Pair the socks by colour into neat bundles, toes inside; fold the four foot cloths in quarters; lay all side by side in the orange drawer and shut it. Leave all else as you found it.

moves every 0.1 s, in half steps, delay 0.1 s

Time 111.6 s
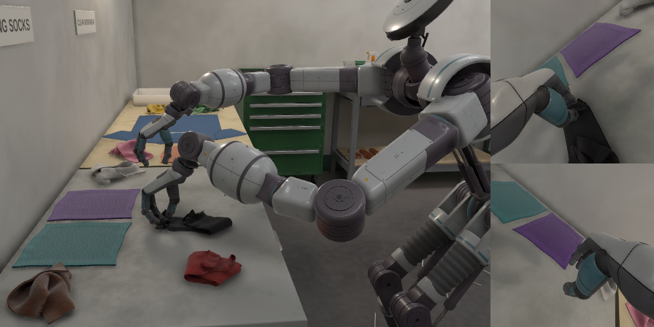C518 R423620641500600500403500474046t521525653i530591655m506591655e537559721 L441641567501600500600499501000t522453652i530433654m506433653e558607499

L514462498500504516500e518496468
L518462498500504516500
L522466499500504516500
L524472499500504516500
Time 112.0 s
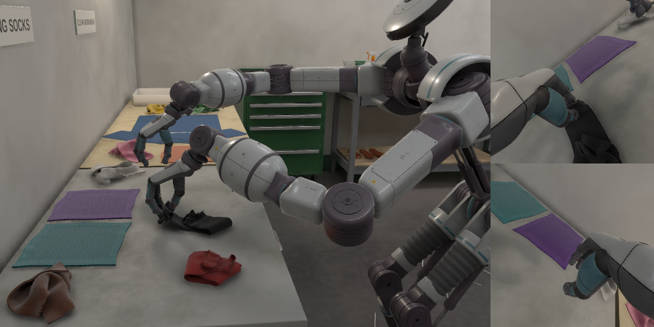C518 R423619641500600500403500474046t521525653i530591655m506591655e537559721 L445633566489599500599511499000t522453652i530433654m506433653e562607492

L528474499500504516500
L534476500500504516500
L538478499502504516500
L542484499502504516500
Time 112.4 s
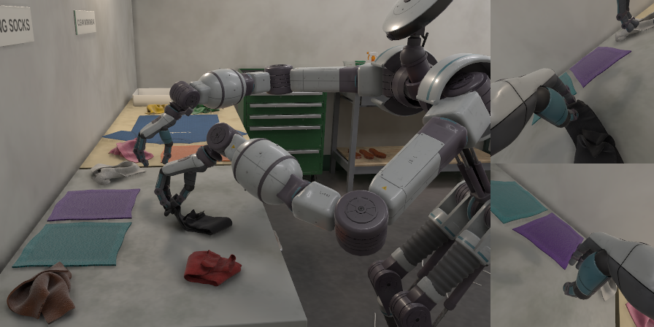C518 R423620641500600500403500474046t521525653i530591655m506591655e537559721 L451628566476597501597524496000t522453652i530433654m506433653e569610486

L540490499502506516500
L541498497502506514500e541512465
L541502495500506516500e545512465
L541508495502506516500e548518468
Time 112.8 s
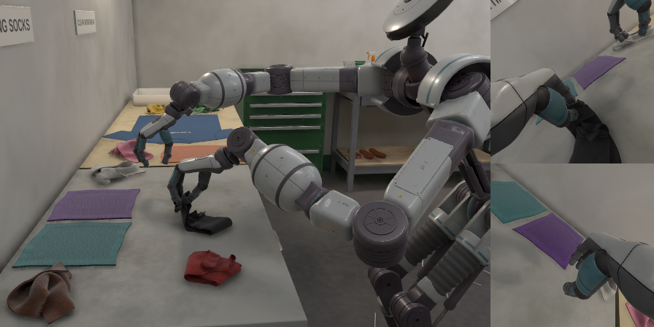C518 R423620641500600500403500474046t521525653i530591655m506591655e537559721 L460626566465593503593535492000t522453652i530432654m506433653e578613478

L543510495502506516500e552520470
L543512495502506516500e554520472
L541512497502506516500e553518474
L539516497502506514500
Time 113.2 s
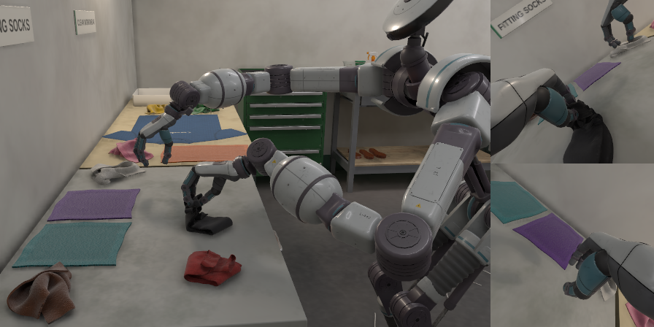C518 R423619641500600500403500474046t521525653i530591655m506591655e537559721 L468628565453588506588547489000t522452652i530432654m506433653e590617472

L537520496503506512500
L535522494503504512500
L533526494503504512500
L529526493501504510500
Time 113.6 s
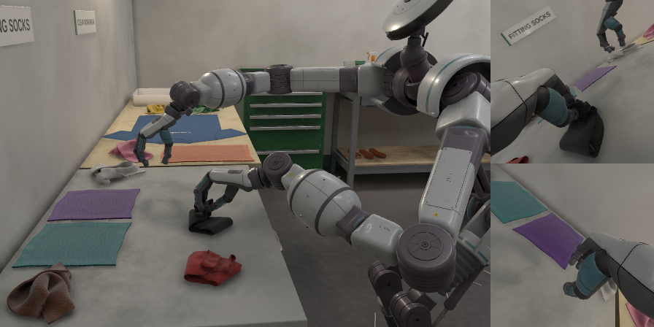C518 R423620641500600500403500474046t521525653i530591655m506591655e537559721 L476632564445583509582555486000t522452652i530432654m506433653e601622468

L518518498
hold
L500502500
hold
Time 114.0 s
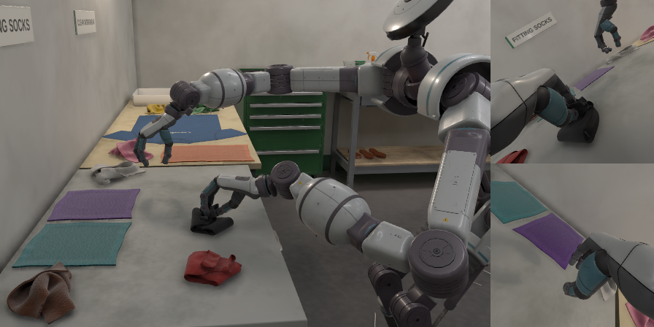C518 R423620641500600500403500474046t521525653i530591655m506591655e537559721 L478634564444582510581557485000t522452652i530432654m506433653e604623468

hold
hold
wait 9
L500502500t502480492i499514494
L502504500t501488496i499508497m500502499
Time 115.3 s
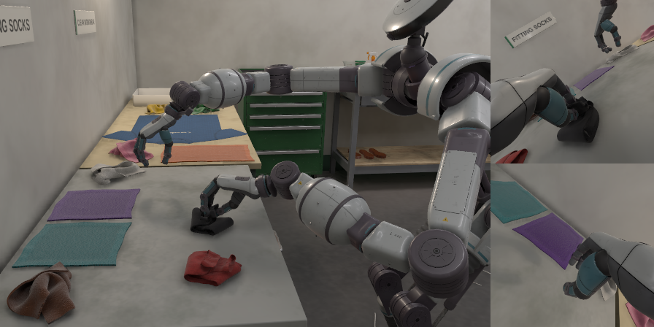C518 R423620641500600500403500474046t521525653i530591655m506591655e537559721 L478634564444582510581557485000t522452652i530432654m506433653e604623468

Lt500499500i500499500m500496501
L504502498t500503501i500497500m500495501
L504502498t500507501i500493500m500492501
L504502498t500504501i500496500m500497500
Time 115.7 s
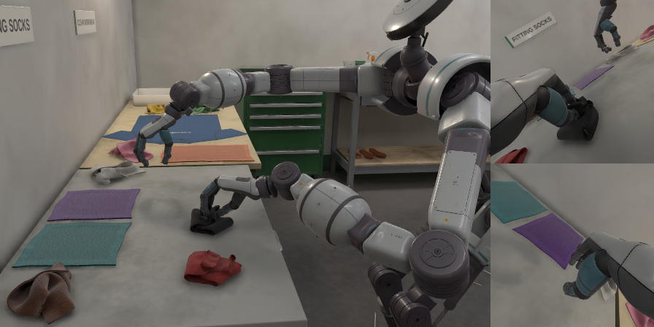C518 R423620641500600500403500474046t521525653i530591655m506591655e537559721 L479635564444582510581557485007t522455653i530429654m506428654e605624467

L502500500500500498500t500505500i500495500m500496500
L502500500499500494500t500502500i500499500m500499500
L502498500497500488500t500504500i500496500m500496500
L502498500498500486500t500501500i500499500m500499500
